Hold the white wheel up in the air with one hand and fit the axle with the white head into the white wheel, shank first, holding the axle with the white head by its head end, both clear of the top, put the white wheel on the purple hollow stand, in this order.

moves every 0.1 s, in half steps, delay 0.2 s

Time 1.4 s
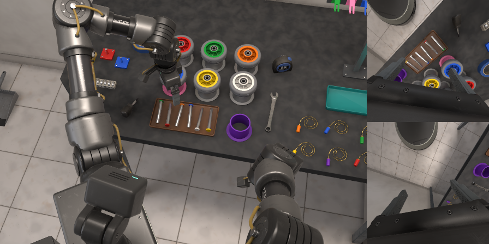C561 R546790349500600500461500592110e534687292 L475812450500600500461500592110e419717448

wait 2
L498500501
L494500502500502500500
L493500505499502498500
L489502506499504498500
L486504508499504498500e480506499
L484504508499506498500e478506498
L485504510500508496500e473512497
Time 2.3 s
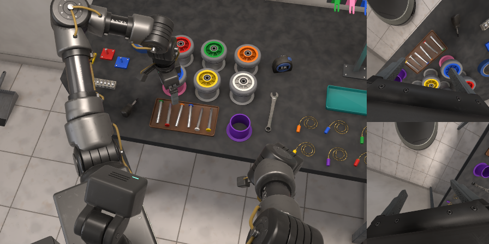C561 R546790350500600500461500592110e534687292 L474812451501600499463501593110e417719448

L482508509499510496500e470518499
L479512508498510494500
L479514508498512494500
L482518505498514494500e468528499
L484520504498516494500e472534500
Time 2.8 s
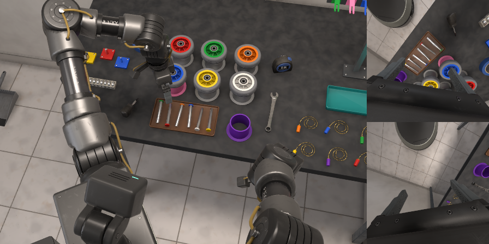C561 R546790349500600500461500592110e534687292 L470814454504600498470503595110e410722448

L487524501495518493500e470540501
L490526497495520493500e473544502
L495530491495524493500e480544503
L500532489497528493500e482550505
L506534487496530491500e489550504
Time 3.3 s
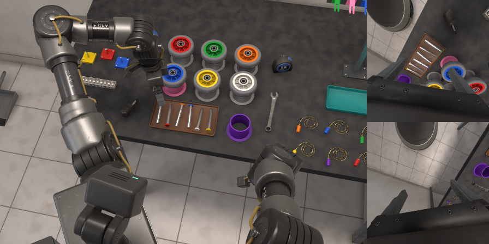C561 R546790349500600500461500592110e534687292 L466819454510599494484508598110e402731448

L513534484496532491500e496550506
L519534482496534491500e503550507
L526532479496538491500e512550510
L532530477498540490500e518546513
L535528478501542491500e526540512
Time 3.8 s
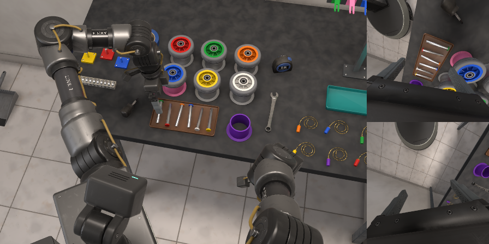C561 R546790349500600500461500592110e534688292 L468828451515598487512511599110e400744449

L539522479503544490500e532536511
L542518480503546490500e535534513
L542514482505546492500e537530512
L543510484505548492500e542526514
Re501500502 L543506488508548493500e545508513
